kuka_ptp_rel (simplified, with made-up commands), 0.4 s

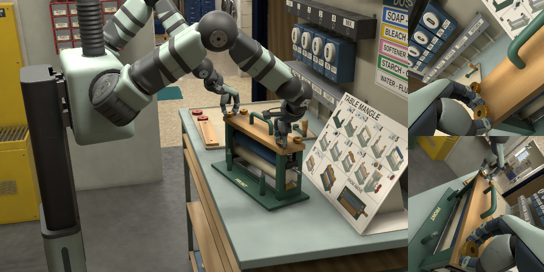R joints 133 22 -2 89 -33 -40 -73, 523 -214 1060, 0 1 -100, 22 98 1, 19, tips 12 21 104, 20 52 105, 5 53 105, -8 34 51. L joints 140 -4 41 117 50 4 35, 485 80 1060, 2 3 -100, -95 -30 -3, 18, tips 14 -23 104, 20 -53 105, 5 -55 105, -9 -34 50. Torso joints 816. Base. Camera -105 -1349 1605, 30 88 -38, 94 -34 -3

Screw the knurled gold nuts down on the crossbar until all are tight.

R: PTP_REL {A1 10.09, A2 -3.70, A3 1.95, A4 20.18, A5 20.44, A6 33.28, A7 30.58}
R: GRIP(3.2)
R: SET_thumb({thumb_x 1.1, thumb_y 3.2, thumb_z -1.8})
R: SET_index({index_x -0.2, index_y -2.3, index_z -1.0})
R: SET_middle({middle_x 0.0, middle_y -1.9, middle_z -0.9})
R: SET_ring({ring_x 0.0, ring_y 1.0, ring_z -3.4})
L: PTP_REL {A1 2.44, A2 15.14, A3 -15.85, A4 3.69, A5 -38.69, A6 5.00, A7 -58.46}
L: GRIP(2.5)
L: SET_thumb({thumb_x 0.0, thumb_y -3.1, thumb_z -1.9})
L: SET_index({index_x 0.0, index_y 2.0, index_z -1.0})
L: SET_middle({middle_x -0.6, middle_y 2.4, middle_z -1.8})
L: SET_ring({ring_x 0.0, ring_y -1.8, ring_z -3.0})
